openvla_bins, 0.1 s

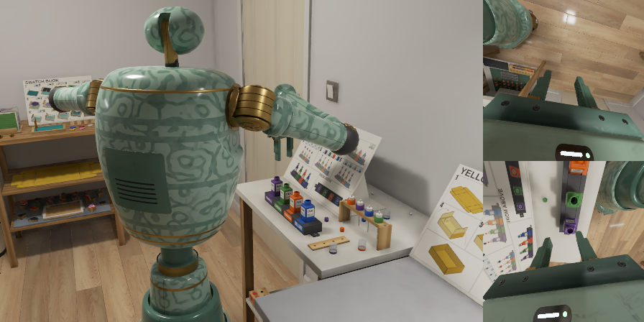R 149 -20 1577, 3 94 34, -77 24 -59, 46. L -389 -77 1801, 4 94 33, -37 -29 88, 46. Base. Camera 691, -3 -94 -33

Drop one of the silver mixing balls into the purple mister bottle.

128 128 128 128 128 128 107 128 128 128 128 128 128 107 129 130 127
